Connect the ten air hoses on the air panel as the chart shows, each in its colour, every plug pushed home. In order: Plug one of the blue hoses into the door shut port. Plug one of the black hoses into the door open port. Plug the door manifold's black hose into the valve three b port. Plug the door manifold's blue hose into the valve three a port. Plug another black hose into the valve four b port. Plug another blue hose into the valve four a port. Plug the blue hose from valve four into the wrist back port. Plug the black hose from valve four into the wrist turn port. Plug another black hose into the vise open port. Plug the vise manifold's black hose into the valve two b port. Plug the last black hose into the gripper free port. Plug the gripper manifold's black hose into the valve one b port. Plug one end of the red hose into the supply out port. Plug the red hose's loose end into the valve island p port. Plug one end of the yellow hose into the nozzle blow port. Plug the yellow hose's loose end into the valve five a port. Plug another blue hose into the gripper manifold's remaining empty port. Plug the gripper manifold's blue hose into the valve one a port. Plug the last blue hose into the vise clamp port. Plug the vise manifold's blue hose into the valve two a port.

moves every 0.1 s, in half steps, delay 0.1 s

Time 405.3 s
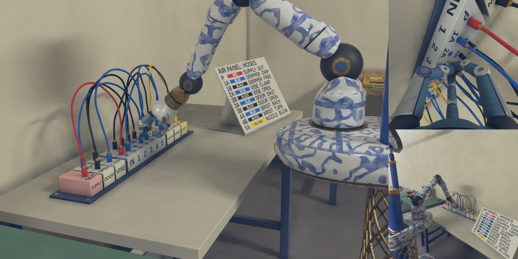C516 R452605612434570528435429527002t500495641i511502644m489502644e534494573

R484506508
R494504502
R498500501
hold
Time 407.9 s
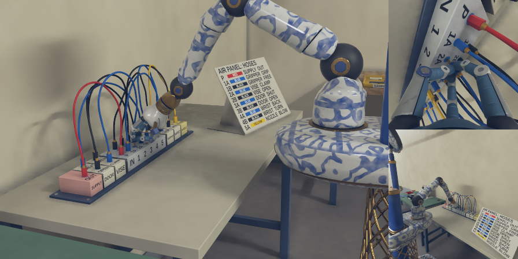C516 R446610613435571526434430528002t500495641i511502644m489502644e531500576

R501498497499500498500
R501498497498500494500
R499500498
R500504500
R500506500
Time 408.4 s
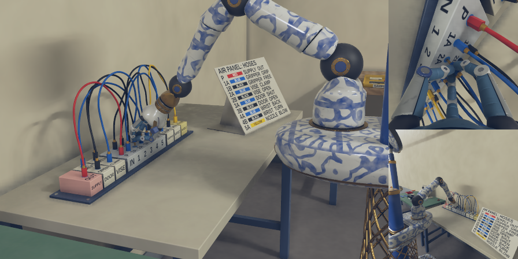C516 R446610613437573526432432528002t500495641i511502644m489502644e531500576

R500506500
R500506500
R502508499
hold
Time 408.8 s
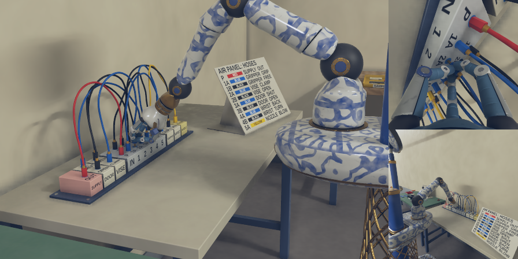C516 R446611613437573526433432528002t500495641i511502644m489502644e530501577

hold
hold
R500492500
R500486500
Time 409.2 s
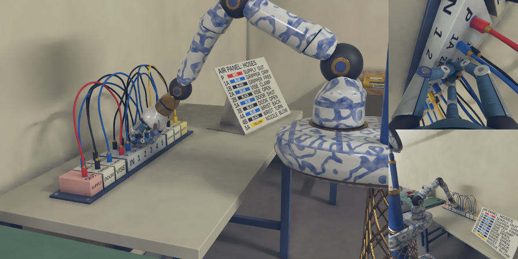C516 R446612613437573526433432528002t500496641i511502644m489502644e530501577

R502486499498500501500
R500492500
hold
hold
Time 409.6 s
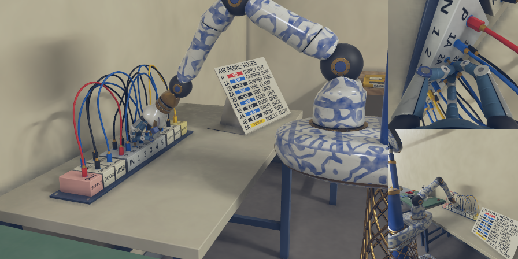C516 R446610613437573525433432529002t500496641i511502644m489502644e531499577

hold
R497498503497500497500
R494496507496500495500
R496498506497500497500
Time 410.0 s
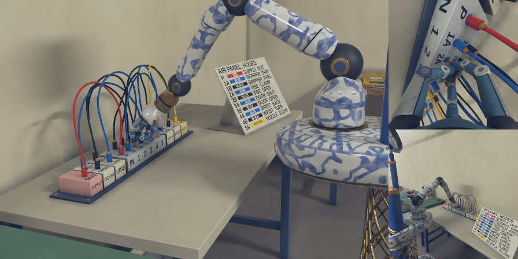C516 R446609614438574524432433530002t500496641i511502644m489502644e532499578

R501502502
R501504502
R500504500
R499504498
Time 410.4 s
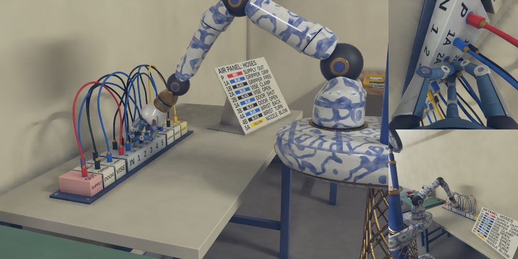C516 R446610614438575523431434530002t500496641i511502644m489502644e532500580

R499506498
R500508500
R501508502
hold
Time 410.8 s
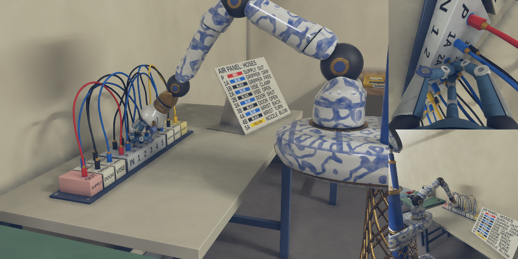C516 R446611614438575523432434530002t500496640i511502644m489502644e531501580

hold
hold
R502498499
R502492499
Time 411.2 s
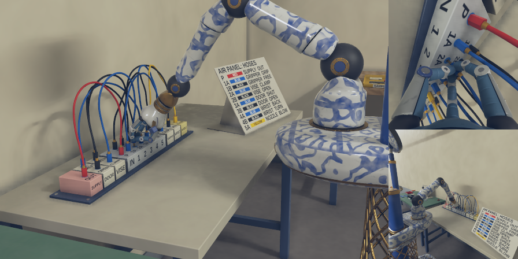C516 R446611614438575523432434530002t500496640i511503644m489502644e531501580

R500490500
hold
hold
hold
R500498500
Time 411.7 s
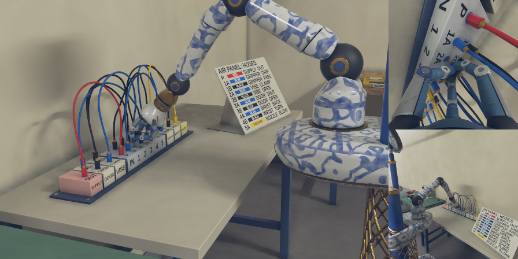C516 R446610614438575523431434530002t500496640i511502644m489502644e532500580

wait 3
R503498497502500499500
R505498496
R503500497503500501500
R502504499
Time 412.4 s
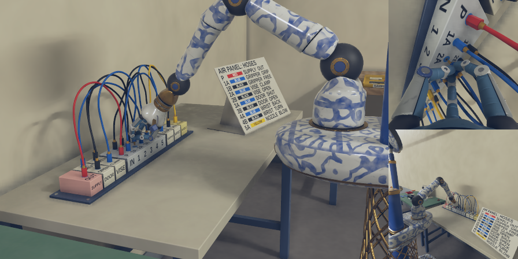C516 R446609614438575524431434530002t500496640i511502644m489502644e532499578

R500506500
R500504500
R500504500
R500506500
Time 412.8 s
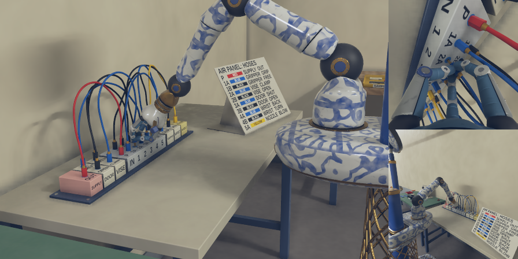C516 R446610614438575524431433529002t500496640i511502644m489502644e531500578

R500506500
R500506500
R500506500
hold
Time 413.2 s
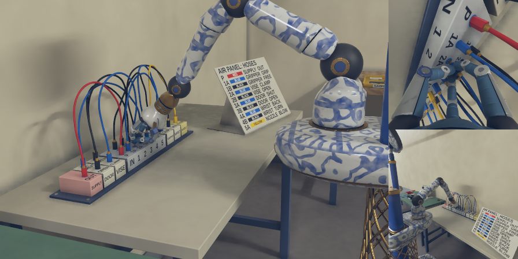C516 R446611614438574524432433529001t500496640i511502644m489502644e531501578

R502502499
hold
hold
R502502499499500498500t500512492i473488479m527488479
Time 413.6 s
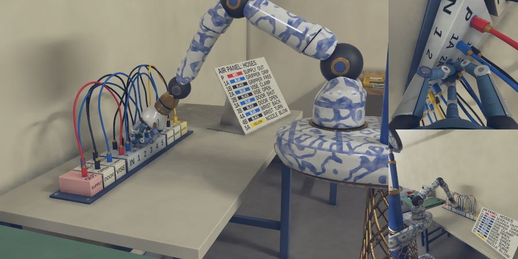C516 R446612614438574525432433529001t500496640i511502644m489502644e531501578

R502504499499500496500t500514491i471487476m529487476
R503508497498500494500t500514490i470487475m530487475
R503512497498500494500
R505512496498500494500
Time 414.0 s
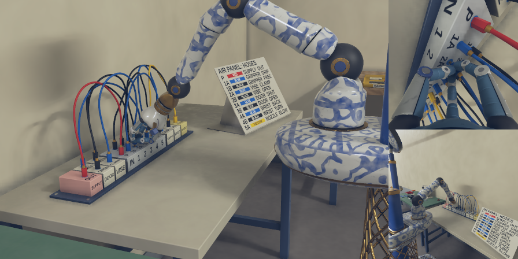C516 R446612613439575524431434529001t500497640i511503644m489503644e531501578

R505512496498500494500
R503514497497500493500t500512491
R503516497497500493500t500511492
R504518499495500493500
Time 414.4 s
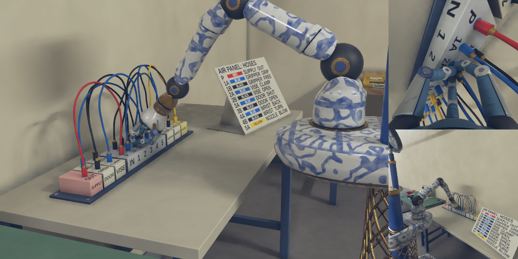C516 R447613613441577524429436530000t500499639i511504644m489504645e530502578

R504520499
R504518499499500496500
hold
hold
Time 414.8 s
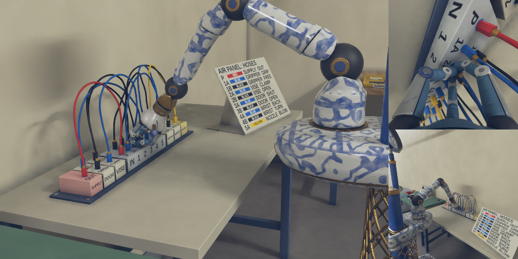C516 R447615613442578523428438531000t500500638i511504645m489504645e530503579

R502514499
hold
R500516500
hold
R502518499
R502520499
